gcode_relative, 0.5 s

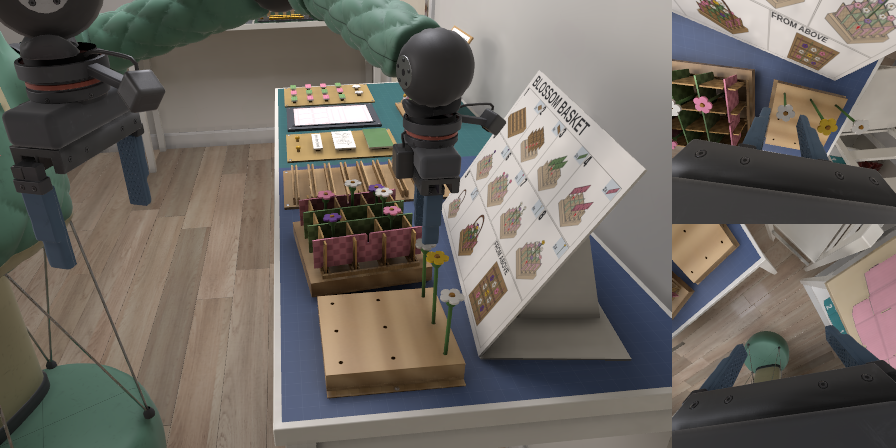R 645 -362 266, 0 0 -100, 0 -100 0, 110. L 916 -88 143, 0 0 -100, 35 -94 0, 38. Camera 985 -756 516, -24 84 -48, 96 26 -3

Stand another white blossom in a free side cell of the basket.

T1 G91 G1 X0.4 Y0.4 Z-0.1
T2 G91 G1 X0.6 Y-0.5 Z-22.3
